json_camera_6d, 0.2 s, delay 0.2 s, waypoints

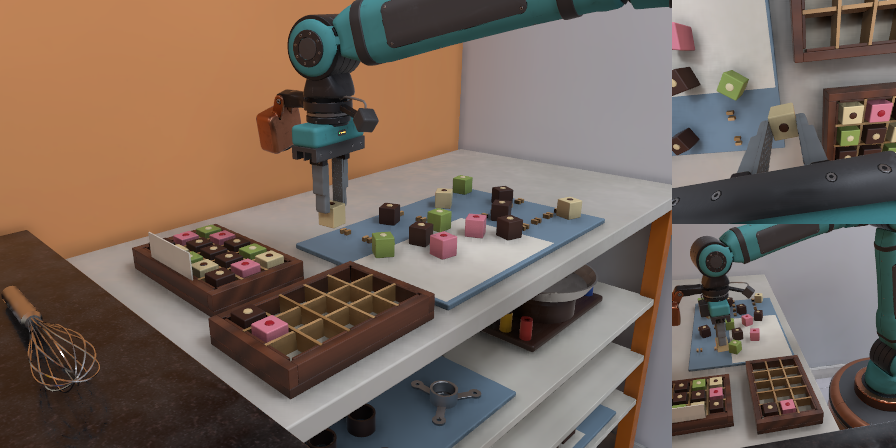R -7 -34 874, 3 94 34, -63 28 -72, 29. Camera 371, -3 -94 -34
{"arm": {"position": [-0.007, -0.034, 0.874], "rotation": [0.772, 0.194, -0.605, -0.635, 0.281, -0.720], "gripper": 0.029}}

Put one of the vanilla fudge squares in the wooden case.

{"arm": {"position": [-0.022, 0.004, 0.764], "rotation": [0.734, 0.212, -0.645, -0.679, 0.267, -0.684], "gripper": 0.027}}
